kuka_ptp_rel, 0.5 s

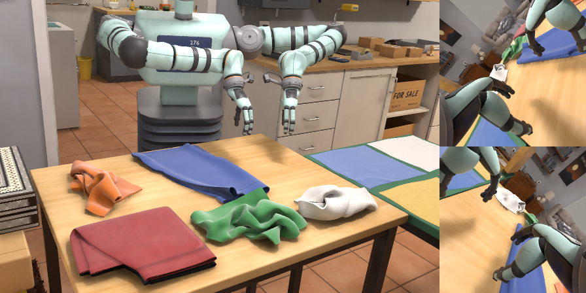R joints 101 13 -79 99 85 -108 132, 428 151 902, 0 -1 -100, 98 19 0, 65, tips 13 1 105, 18 78 106, 3 78 105. L joints 45 98 -42 138 73 -62 76, 427 290 903, 0 -1 -100, -98 19 0, 65, tips 12 0 105, 18 -78 106, 3 -78 105. Torso joints 193. Base. Camera 1580 -165 1311, -91 20 -37, 19 98 6

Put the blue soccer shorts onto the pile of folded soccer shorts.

R: PTP_REL {A1 0.03, A2 -0.16, A3 0.00, A4 -0.22, A5 0.02, A6 0.01, A7 -0.08}
L: PTP_REL {A1 -0.16, A2 0.18, A3 0.00, A4 -0.09, A5 -0.08, A6 0.39, A7 -0.20}
L: GRIP(65.5)
SET_base({forward 28.0, left -82.6, turn_left 4.55})
